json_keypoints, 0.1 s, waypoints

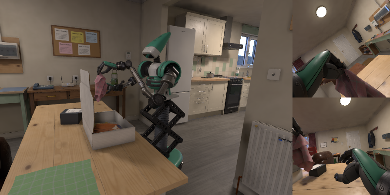R 516 -135 956, 62 67 -40, 73 -30 62, 46, tips 15 16 125, 21 77 125, 4 78 126, -12 78 122, -28 81 109. L 591 84 1123, 65 -25 -71, -67 25 -70, 0, tips 14 -42 124, 22 -50 126, 3 -48 126, -13 -47 122, -27 -49 110. Base. Camera 837 1292 1205, -46 -87 -21, -89 46 3
{"right": {"points": [441.2, -216.4, 1003.7, 491.5, -125.6, 935.1, 539.7, -145.4, 976.2], "thumb": [14.7, 16.1, 124.6], "index": [21.3, 77.3, 125.3], "middle": [4.3, 77.7, 125.6], "ring": [-12.3, 78.3, 121.6], "little": [-28.0, 80.6, 108.8]}, "left": {"points": [512.8, 114.0, 1209.0, 584.7, 86.7, 1116.4, 598.1, 81.8, 1130.4], "thumb": [13.7, -41.5, 124.2], "index": [22.2, -50.0, 125.6], "middle": [2.8, -48.2, 126.0], "ring": [-12.8, -47.1, 121.7], "little": [-27.4, -48.8, 109.5]}, "base": [0.0, 0.0, 0.000]}

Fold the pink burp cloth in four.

{"right": {"points": [449.9, -202.8, 1001.9, 492.7, -101.0, 944.3, 544.9, -125.9, 977.7], "thumb": [14.8, 15.7, 124.6], "index": [21.2, 77.3, 125.7], "middle": [4.3, 77.9, 125.7], "ring": [-12.4, 79.0, 121.6], "little": [-27.9, 81.0, 108.8]}, "left": {"points": [513.1, 113.7, 1219.1, 585.0, 86.4, 1126.4, 598.3, 81.5, 1140.5], "thumb": [20.3, -77.6, 103.1], "index": [18.2, -28.2, 114.5], "middle": [4.8, -35.9, 119.1], "ring": [-12.8, -47.0, 121.7], "little": [-27.2, -49.5, 109.5]}, "base": [0.0, -0.1, 0.000]}
